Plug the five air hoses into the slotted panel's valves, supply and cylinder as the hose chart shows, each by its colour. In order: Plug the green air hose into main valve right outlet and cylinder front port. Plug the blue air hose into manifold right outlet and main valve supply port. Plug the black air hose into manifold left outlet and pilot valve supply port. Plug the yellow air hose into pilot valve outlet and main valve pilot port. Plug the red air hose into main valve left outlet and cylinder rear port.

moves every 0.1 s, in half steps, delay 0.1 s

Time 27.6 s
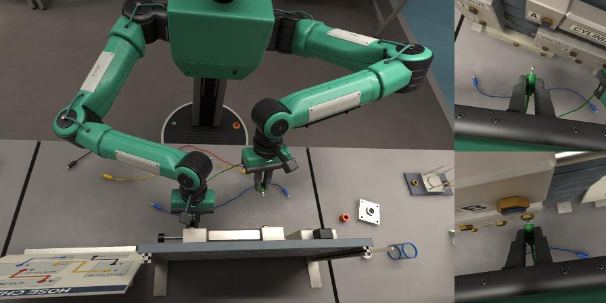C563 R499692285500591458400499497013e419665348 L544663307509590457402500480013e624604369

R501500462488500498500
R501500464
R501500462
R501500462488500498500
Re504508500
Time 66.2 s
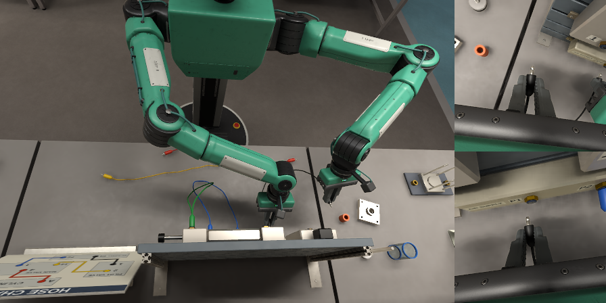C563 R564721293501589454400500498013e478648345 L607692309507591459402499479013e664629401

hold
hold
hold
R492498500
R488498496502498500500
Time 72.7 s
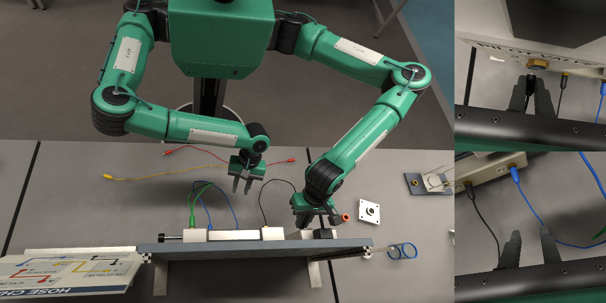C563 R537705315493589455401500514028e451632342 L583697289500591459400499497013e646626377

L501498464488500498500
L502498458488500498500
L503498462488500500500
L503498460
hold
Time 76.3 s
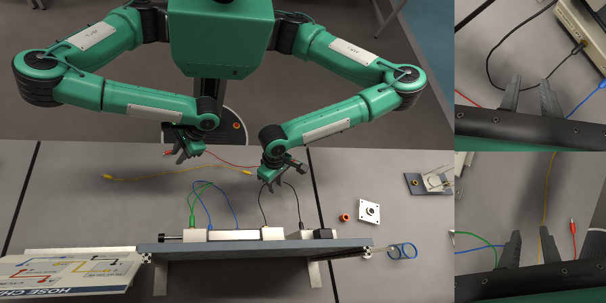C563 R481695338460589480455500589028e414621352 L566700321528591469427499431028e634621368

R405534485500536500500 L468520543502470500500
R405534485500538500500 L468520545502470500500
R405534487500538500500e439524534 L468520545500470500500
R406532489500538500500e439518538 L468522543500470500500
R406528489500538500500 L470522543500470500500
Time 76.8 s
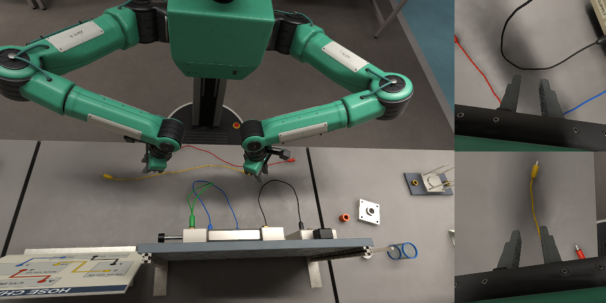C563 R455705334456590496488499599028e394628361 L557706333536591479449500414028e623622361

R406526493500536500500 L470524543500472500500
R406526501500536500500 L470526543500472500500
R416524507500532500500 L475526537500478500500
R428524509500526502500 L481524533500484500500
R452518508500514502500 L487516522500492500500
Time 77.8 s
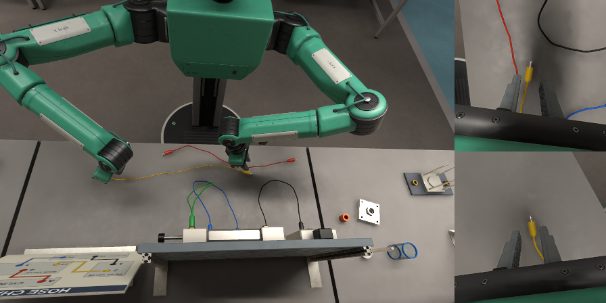C563 R421717335458590514529498596028e374636378 L547716347541591491477500403028e611630353

hold
hold
R504498502 L504498502
R506496502 L506498502
hold
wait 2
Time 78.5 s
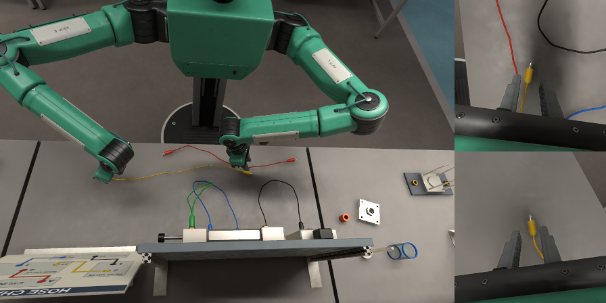C563 R422716335458590514529498596028e374636378 L548716347541591491477500403028e611630353

R500506502 L502506500500500500495
R498514504e506500494 L506514500
R494524504498500500500 L508526498500502502500
R492532504 L510534498e502516498
R492542506 L512544498500502500500
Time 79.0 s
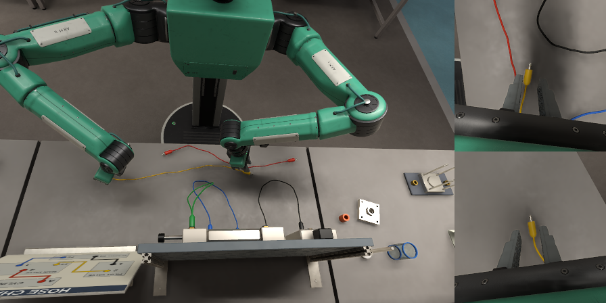C563 R421721335458590514529499596028e374637378 L549720346541591491476500403023e612632353

R492546504 L510546498
R494544504 L508544500500502502500
R498536502 L504538500
R500526504 L504528502
R502518502 L502520504
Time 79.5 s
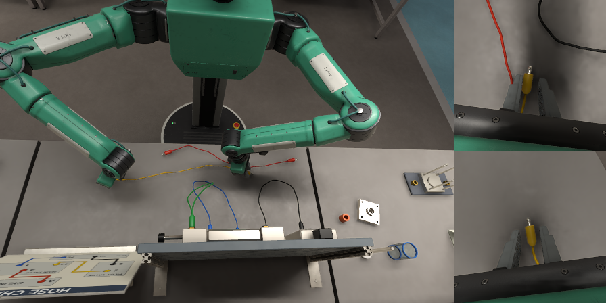C563 R419732336458590514529499596028e375642377 L550732346540591490475501403023e612638352

R502512502 L500512502
L500506500
R500502502
hold
hold
R500502502500500500472 L502502502500500500478
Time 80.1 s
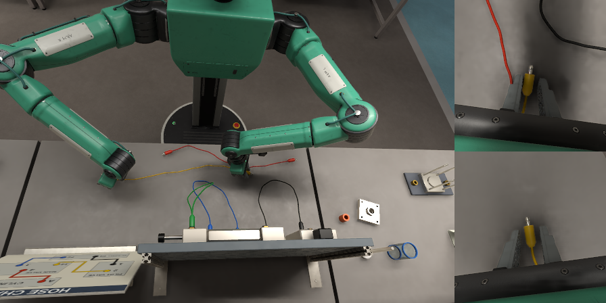C563 R419734336458590513529499596028e375643376 L550734346540591490475500403023e611640351

hold
hold
R500502502
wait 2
R502496502 L500498502
R502484502500498500500 L500488502500502500500
R504460502498494500500 L498470502500506500500
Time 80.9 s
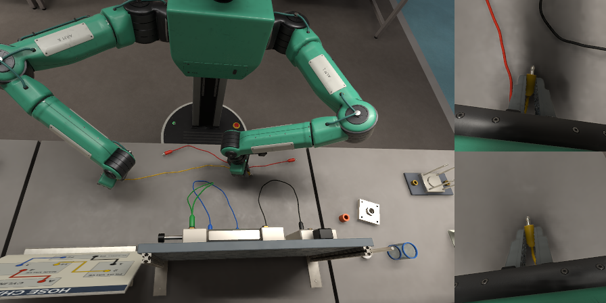C563 R419734336457590513529499596013e375643376 L550734346540591490475500403013e611640351

R508434502498486500500 L494448502500512500500
R514414501500478502500e494460510 L492430498500518500500
R518400499500472502500e500452508 L494420498500526500500
R536402495500468502500 L498414494500532500500
R560416490502466500500 L506418490500532500500
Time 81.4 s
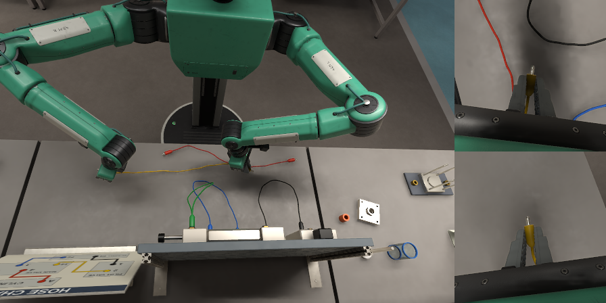C563 R422717335456590506513500599013e373635380 L548720345538591484462500408013e613630353

R580432487502466500500 L517426483500530500500
R592436489500466502500 L533432475500530500500e549454538
R596438495498466502500 L543436472500530500500
R594436501500466500500e559458460 L545444472500530500500
R596440503500466498500e563458462 L547452470500530500500
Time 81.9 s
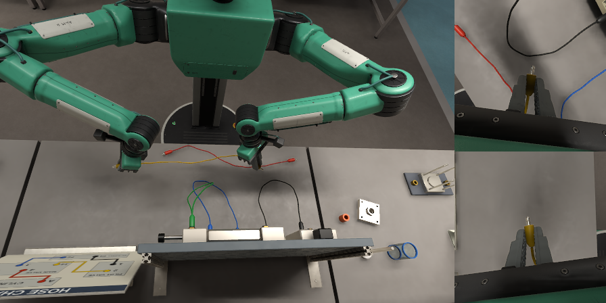C563 R443697332456589492481500598013e384625370 L554700339532591474436500423013e624617363

R600446502500466498500e567462462 L549458468500528500500
R604454504500464500500e575468459 L549462468500526500500
R606460506500464500500e579472461 L547466470500524500500
R606464508500466500500e581474465 L545470472498524500500
R606464508500466500500e583480467 L541470474498524500500
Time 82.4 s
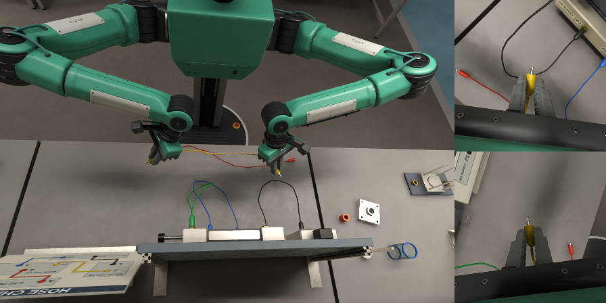C563 R470683332461590478450500587013e403614360 L567689330524591467419500442013e640615375

R608464506500464500500e583480471 L539470477500522500500
R608468506500464498500e583480477 L535472477500518500500
R610474502500466498500 L531472479500518500500
R610484494500466498500 L527472481500518500500
R609496484500464500500 L523476481500516500500
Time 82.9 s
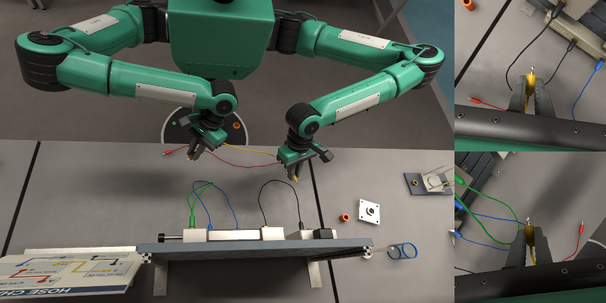C563 R500675332471590467425500566013e426608353 L577681323516591462409499459013e650616386

R609506476500464500500 L521480479498514498500
R601522464500464498500 L517484477498514498500
R582538451500466498500 L513488478500512500500
R562552438498466498500 L509494478500510500500
R547566428498466498500e527548483 L505498476500510500500
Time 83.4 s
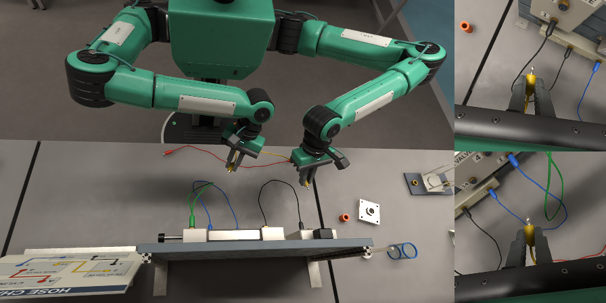C563 R528678324483590460408499538013e446613347 L583677317511591460404499472013e654618390

R539570423500464498500e519552483 L503502478500508500500
R537570421500464498500 L501504478500506500500
R529562421498468498500 L499504480500506500500
R517550423498472498500 L499502484
R508532438500480498500 L500500490
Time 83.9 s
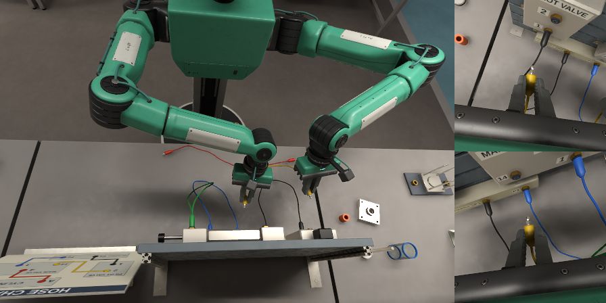C563 R540696303497590456400500507013e453626343 L584678310508591460402499479013e654619389

R500518458500490500500 L498500494
R497508478 L498500498
R496502492
hold
hold
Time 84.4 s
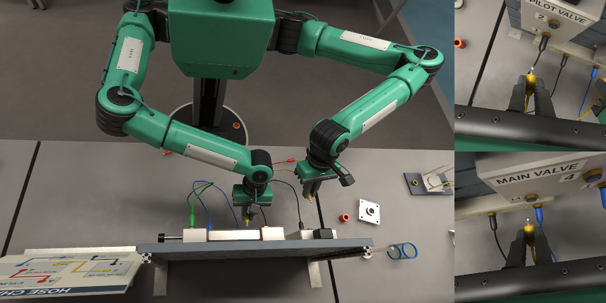C563 R541702293501590456400500497013e454632342 L584679308508591460402499480013e653619388

hold
hold
hold
R494498502 L496496502
L494496502
hold
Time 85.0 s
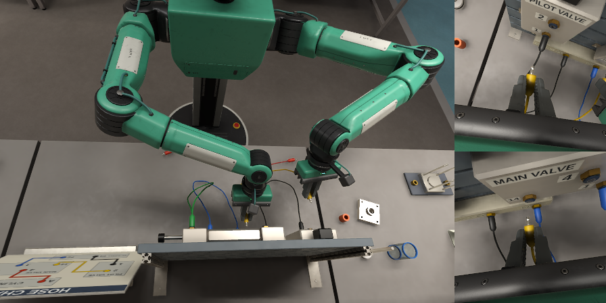C563 R541702292501590456400500498013e453632342 L584678308507591460402499480013e653619388

R498498502
hold
hold
R494498500
R490498496
R490498492500498500500
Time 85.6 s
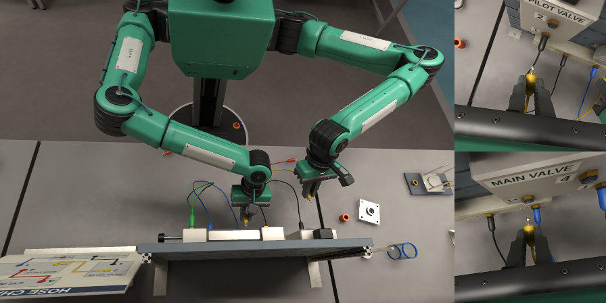C563 R540702292501590456400500498013e453632342 L584678308507591460402499480013e653619388

R494498490
R496498488
R497498486
R500498488
R500498488
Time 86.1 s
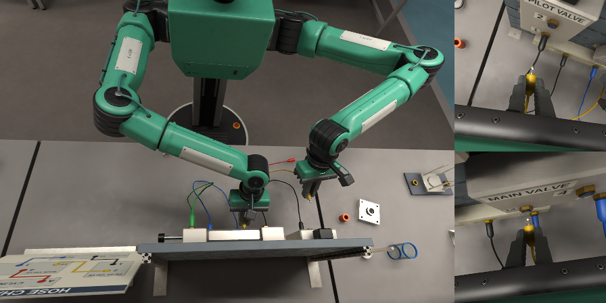C563 R539702288501590456400500497013e452632342 L584678308508591460402499480013e653619388

R499498484
R499498480
R499498476496500498500
R501498470492500498500
R501500464490500498500
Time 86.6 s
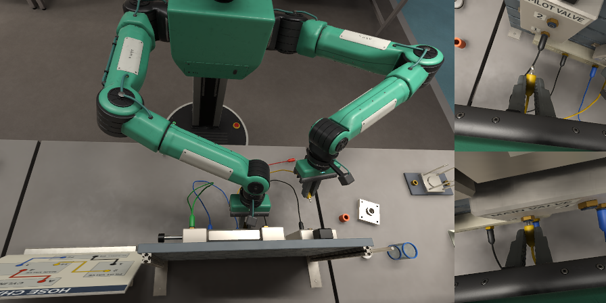C563 R539702285501590457400500497013e454633342 L584678308508591460402499480013e653619388

R500500458488500498500
R501500462
R501500460488498496500
R500500458
hold
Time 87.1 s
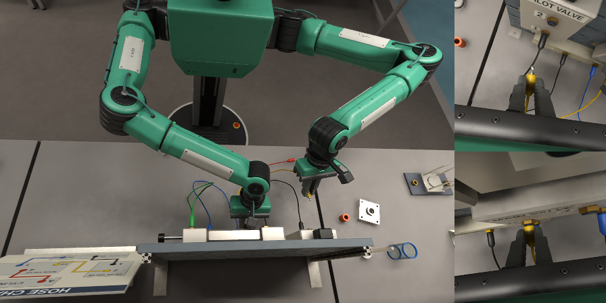C563 R539702284501589455400499497013e455634342 L583678309508591459402499480013e653619387

hold
R501500462
R501500472492500498500
R499498484496500498500
R500498496498500498500
R498498508500500498500
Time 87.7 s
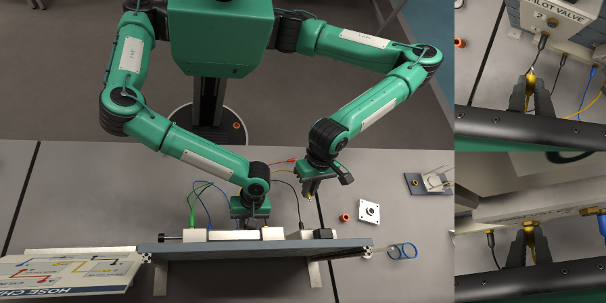C563 R539702284501590456400499497013e455634342 L584678308508591460402499480013e653619387

R498498510502500498500
hold
hold
hold
hold
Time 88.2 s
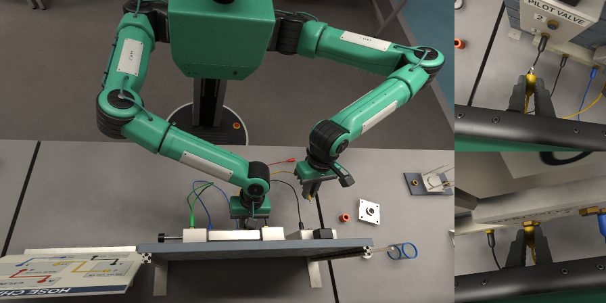C563 R539702284501590456400500497013e454633342 L584678308508591460402499480013e653619388

hold
R500498508502500500515
R500496506
R496488510
R495482518
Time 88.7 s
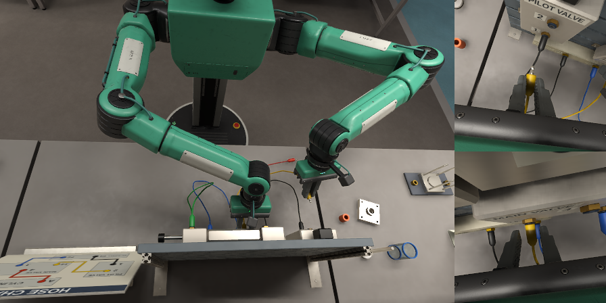C563 R539702284501590456400500497028e454633342 L584678308508591460402499480013e653619388

R495466536500504500500
R494446550500506500500
R494420550498510500500
R494406546500512500500
R494410548500512500500
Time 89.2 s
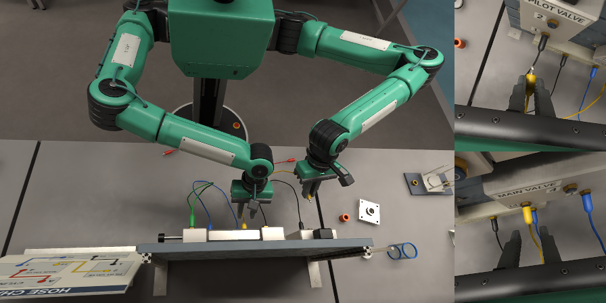C563 R539690294499590456400500501028e451625344 L584678308508591460402499480013e653619388

R494430554500510500500 L498500500500502500500
R494470556500508500500 L496504492500504500500
R494508556500508500500 L491508478498508500500
R494542548500508500500 L489514460498518498500e483504477
R495558538500508500500 L486518448498526498500
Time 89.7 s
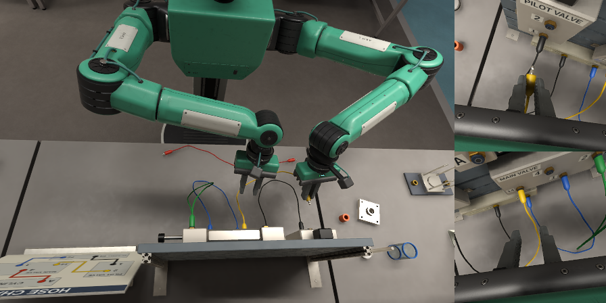C563 R538677308496590456401500510028e450616346 L583680306506591459401499483013e652620387

R497550526 L490516454498522500500
R497532518 L497508468498512500500
R496512512 L497502486
hold
L498496502500500500500
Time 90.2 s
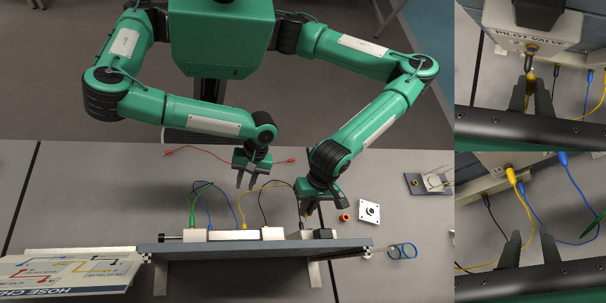C563 R538688314494590456401500514028e451620345 L581683295500591458400499498013e650622382

hold
hold
hold
hold
hold
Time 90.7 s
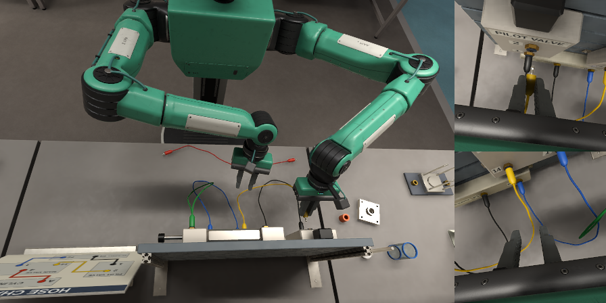C563 R537688314494590456401500514028e450620345 L581683295500591458400499498013e650622382

hold
hold
hold
hold
L500496502
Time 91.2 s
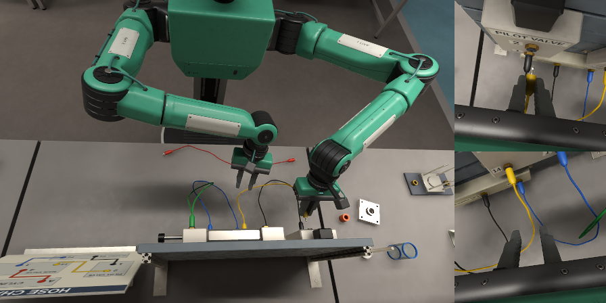C563 R537688314494590456401500514028e450620345 L581683295500591458400499498013e650622382

L504496498502500500500
L506496494
L504498490
L500498488
L500496488
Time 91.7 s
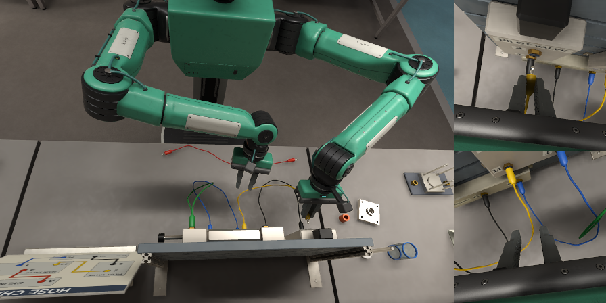C563 R537688314494590456401500514028e450620345 L583683293500591459400499498013e649622382

R498498502 L500496488
L498498488
L497498484
L499498480
L499498476496500500500
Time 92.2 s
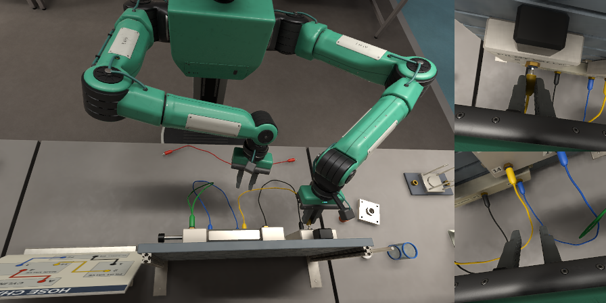C563 R538688314494590456401500514028e451620345 L583683289500591459400499498013e647622380

L499500470492500500500
L501500466490500498500
L501500460488500498500
L501500462
L501500460488500500500
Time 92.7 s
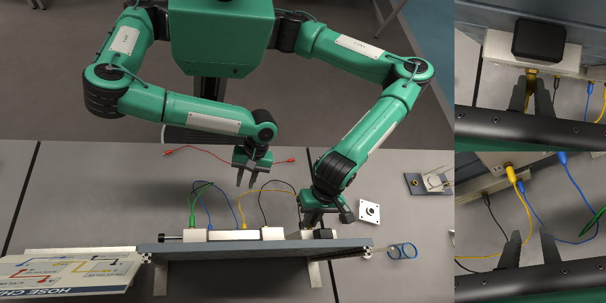C563 R538687315494589456401500514028e451620345 L583683287501591458400500498013e646623378

hold
hold
hold
L501500466
L499500476492500500500
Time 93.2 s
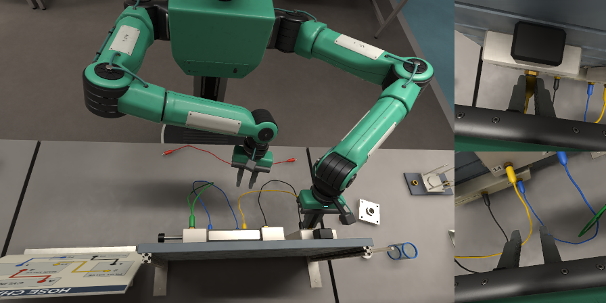C563 R538687315494589456401500514028e451620345 L583683286501591458400500498013e645623377

L500498488496500500500e502496504
L498498500498500502500e504492508
L496498510500500502500e504496506
L494498512502500500500
hold
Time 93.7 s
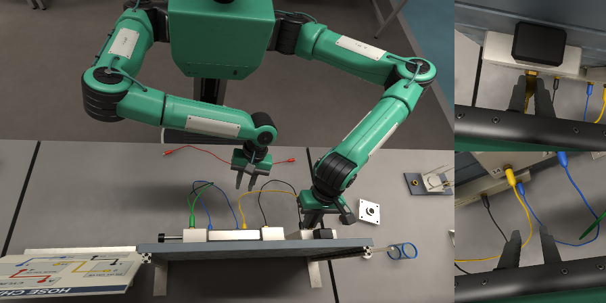C563 R537688313494590456401500514028e450620345 L583683286501591458400499497013e646622378

hold
hold
L496498508502502500515
R496496506 L496496508
R490494512500502500500 L497490514502498500500
